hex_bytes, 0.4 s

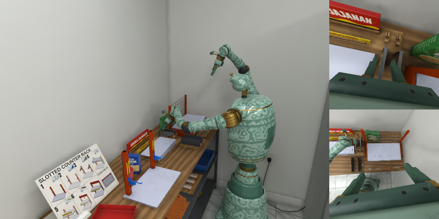R 409 301 1921, -37 87 31, 29 -21 93, 110. L -27 780 1836, -48 85 21, 42 1 91, 36. Base. Camera 900, -1 31 95, 100 3 0

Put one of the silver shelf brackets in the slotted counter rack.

8008008008008008000007238029DC7DB803809ABB800800800
